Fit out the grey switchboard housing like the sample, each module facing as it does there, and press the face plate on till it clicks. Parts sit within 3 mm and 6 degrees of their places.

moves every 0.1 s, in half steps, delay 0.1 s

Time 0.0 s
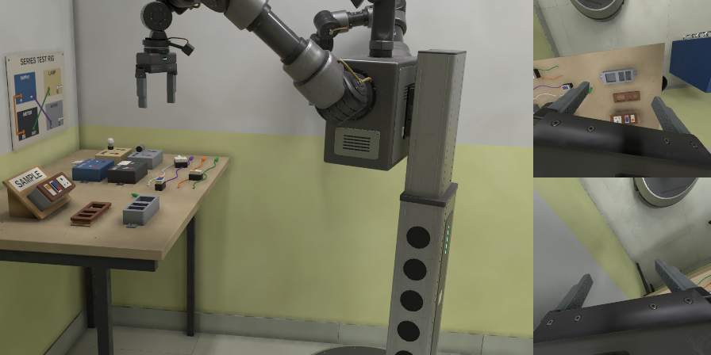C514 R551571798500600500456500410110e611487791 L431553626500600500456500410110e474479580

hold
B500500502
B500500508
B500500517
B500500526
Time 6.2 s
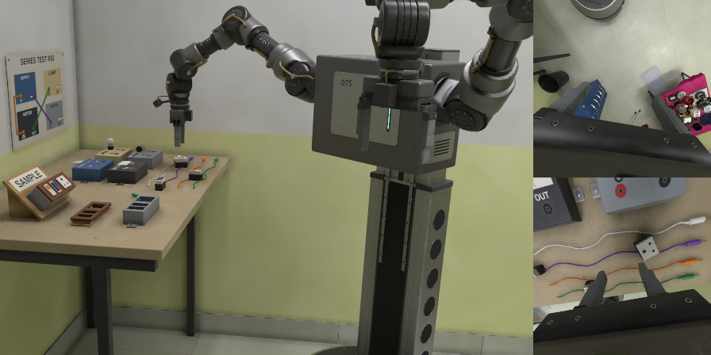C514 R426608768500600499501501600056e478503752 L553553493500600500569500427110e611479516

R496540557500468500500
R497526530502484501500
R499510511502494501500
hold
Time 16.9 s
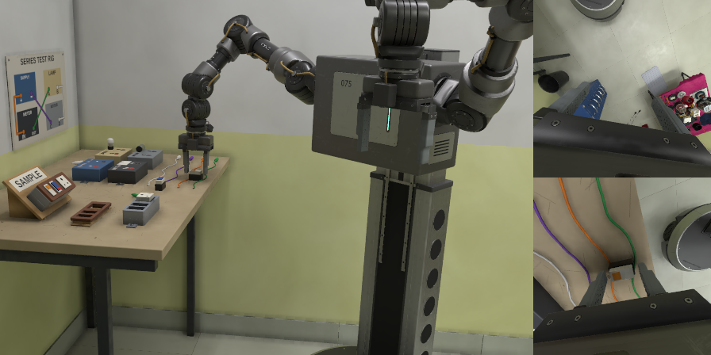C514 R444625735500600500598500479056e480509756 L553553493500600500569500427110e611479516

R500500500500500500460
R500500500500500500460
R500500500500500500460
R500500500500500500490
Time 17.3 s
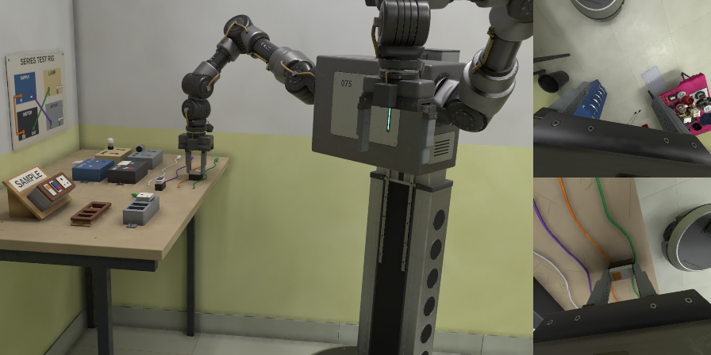C514 R444625735500600500598500479038e480509756 L553553493500600500569500427110e611479516

R500500500500500500490
R500500500500500500490
R500486500
R500468500
R500446500
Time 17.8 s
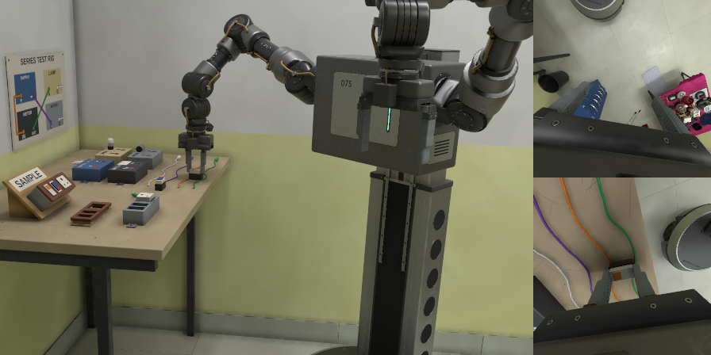C514 R444623735500600500598500479037e480509756 L553553493500600500569500427110e611479516

R501428498
R501416498
R502410501
R502416501
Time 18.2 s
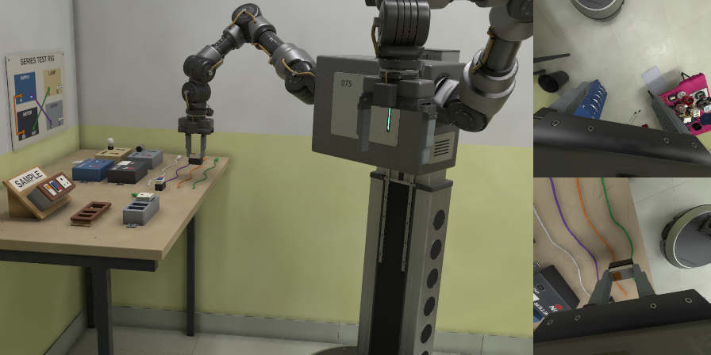C514 R444609735499600500598501479037e486500755 L553553493500600500569500427110e611479516

R500424500
R500450500
R500478500
hold
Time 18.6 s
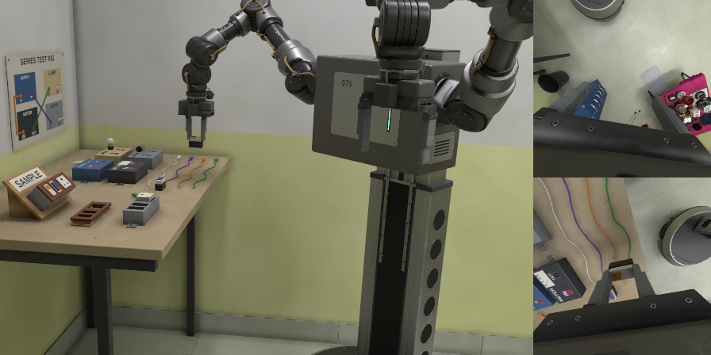C514 R444596735500600500598500479037e492491753 L553553493500600500569500427110e611479516

hold
hold
hold
B506500503
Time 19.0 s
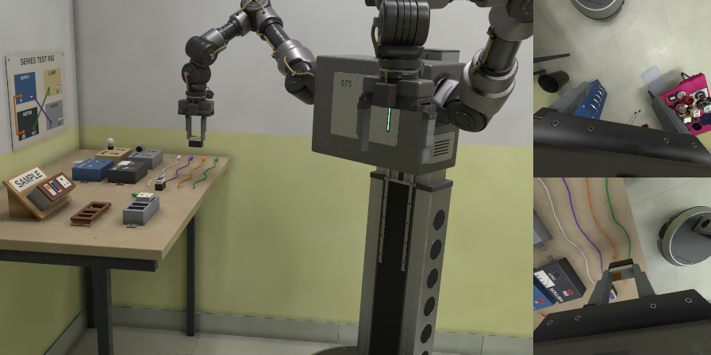C514 R444596735500600500598500479037e493491753 L553553493500600500569500427110e611479516

B519500511
B534501519
B546501524
R492500489 B550501524
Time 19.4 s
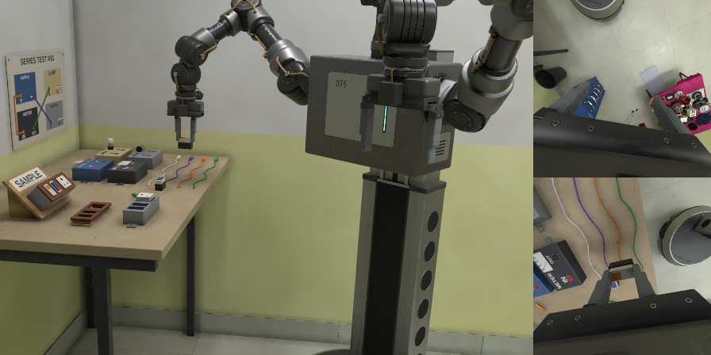C514 R433596722499600499599501483037e484491745 L553552485500600499572500430110e610479511

B547501524
L505498503 B536501520
R507498508 L509494509 B522500512
hold
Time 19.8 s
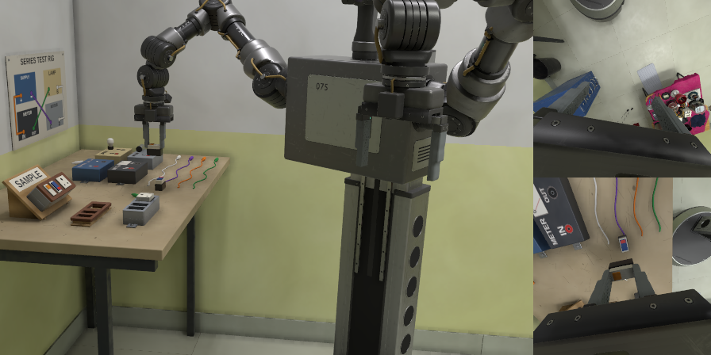C514 R415596697500600501599500490037e463491723 L550554468500600500576500435110e606479499

hold
hold
hold
hold
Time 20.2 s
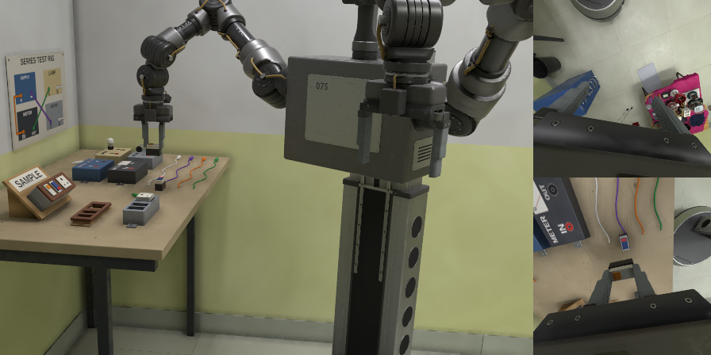C514 R415596698500600500599500490037e461491721 L550553469500600500576500435110e606479498

hold
hold
hold
L500498500
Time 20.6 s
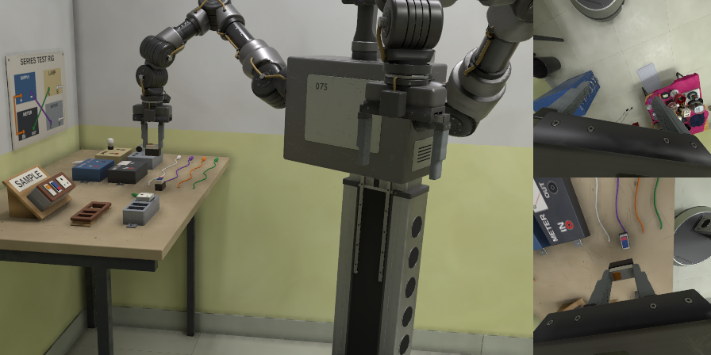C514 R415596697500600500600500490037e461491721 L550553468500600500576500435110e606479498

hold
hold
R501502478
R503506452
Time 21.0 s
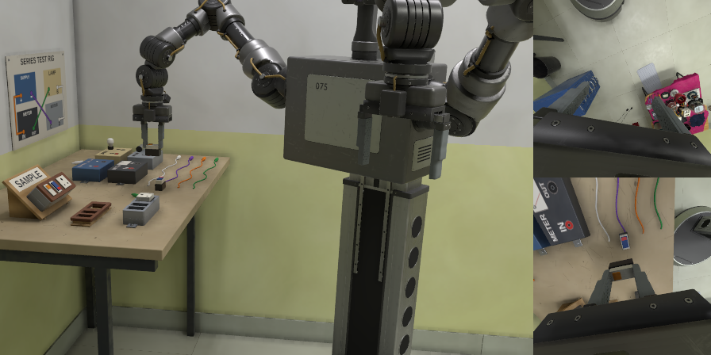C514 R415596697500600500599500490037e461491721 L550553468500600500576500435110e606479498

R502510424
R502514403
R501514394
R502514392
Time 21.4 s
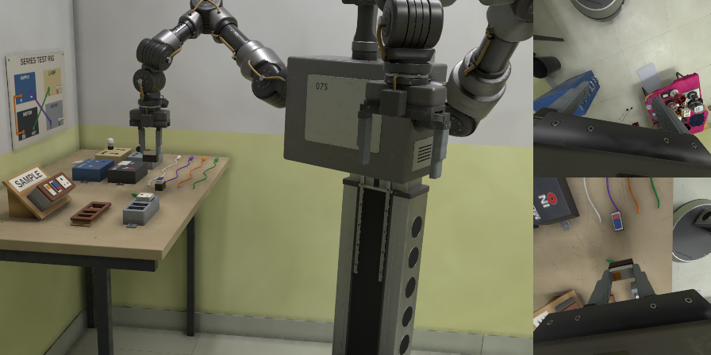C514 R415598681500600500600500490037e454493717 L550553468500600500576500435110e606479498

R504514391
R504516391
R504516393e431532438
R501514394e435516422
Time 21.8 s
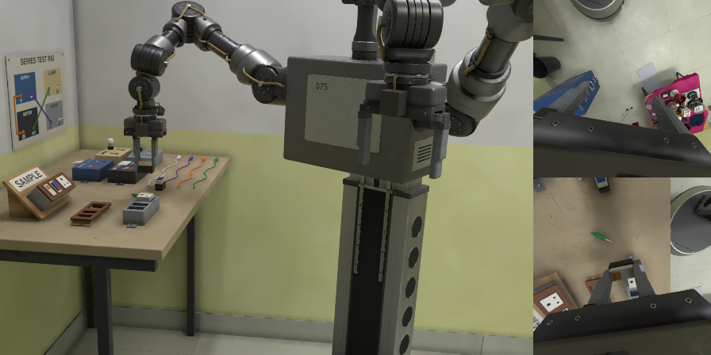C514 R416601659500600501599500490037e441501709 L550553468500600500576500435110e606479498

R502512392e444498406
R503514390e451486394
R501518389
R502522396
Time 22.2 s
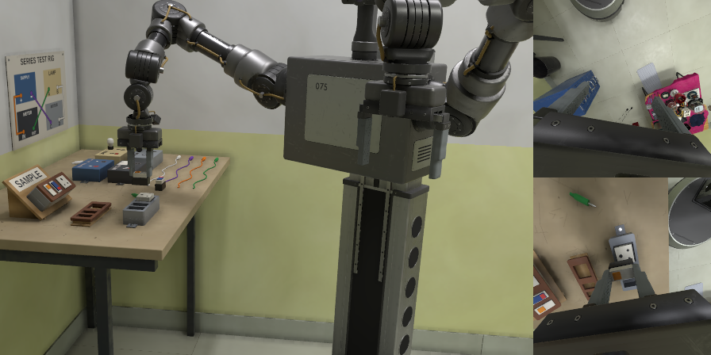C514 R417604638500600501599500490037e429501690 L550553468500600500576500435110e606479498

R501528414
R502532437
R500522466
hold
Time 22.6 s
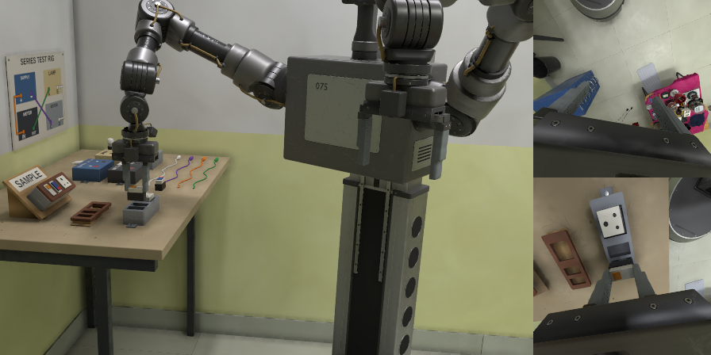C514 R417610622500600501599500490037e423500670 L550553468500600500576500435110e606479498

hold
hold
hold
R497510501
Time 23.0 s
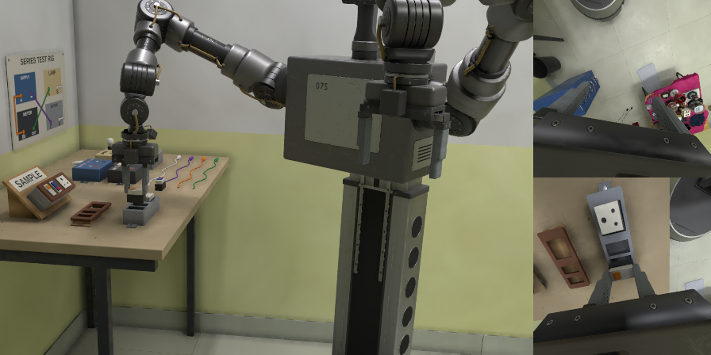C514 R417611622500600500599500490037e422501669 L550553468500600500576500435110e606479498

R497520501
R497524501
R497524501
R500526500
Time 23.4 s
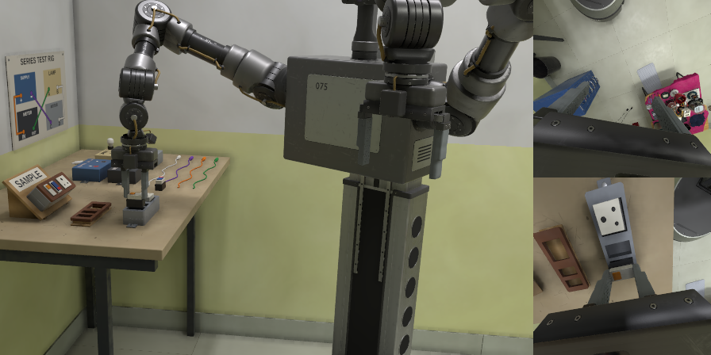C514 R417614622500600500600500490037e421502668 L550553468500600500576500435110e606479498

R500528500
R499526502
R498520504
hold
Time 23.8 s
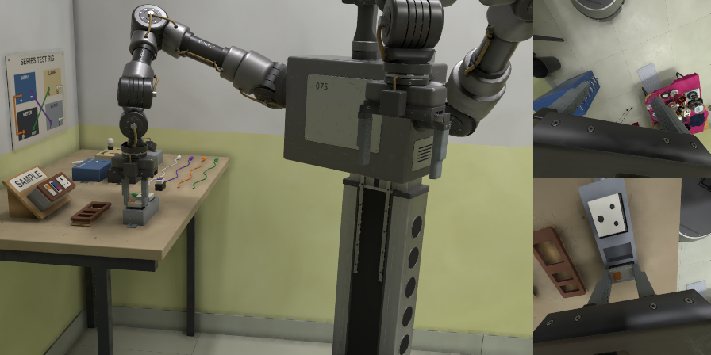C514 R417620622500600500600500490037e419506666 L550553468500600500576500435110e606479498

hold
hold
R498500504502500501519
hold
hold
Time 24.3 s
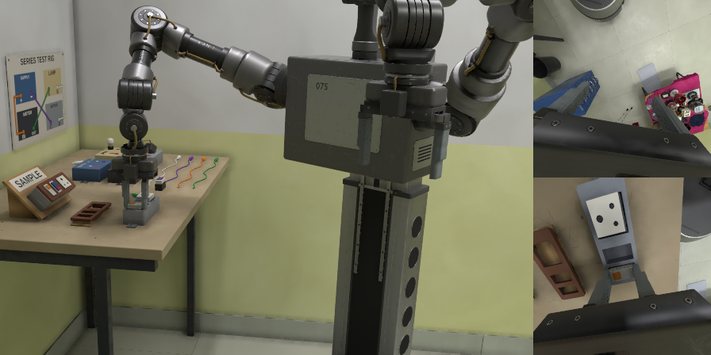C514 R417620622500600500599500490037e419507666 L551553468500600500576500435110e606479498

hold
R500496500
R501476503500498500500
R501458512500492500500
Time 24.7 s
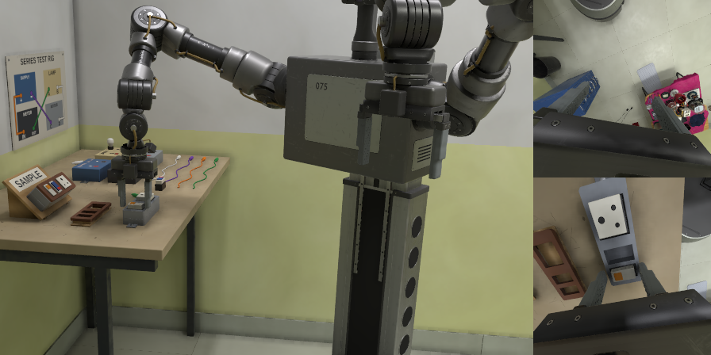C514 R416620623500600500599500490056e419507666 L550553468500600500576500435110e606479498

R502452542500474500500
R502460576500456500500
R502476601500444500500
R503490608500440500500
